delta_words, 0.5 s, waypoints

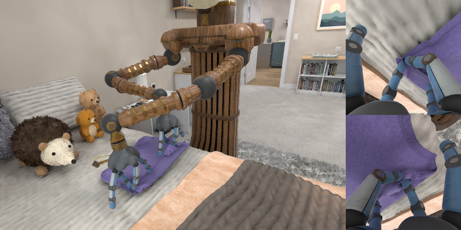R -41 582 1008, 17 98 -11, 83 -21 -52, 1, tips 0 -16 178, 116 0 177, 0 4 179, -123 0 175. L -205 584 680, 18 98 -11, -84 21 50, 0, tips 0 18 178, 116 0 177, 1 -1 178, -116 0 177. Base. Camera 618, -3 37 93, 100 7 0

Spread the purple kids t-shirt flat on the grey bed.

R left 4 up 2 away 3 tipaway 0 open 35t500490501i531500480m500523499r479500484 L left 3 up 3 away 2 open 36t500508501i529500482m499473500r470500481 B500500500
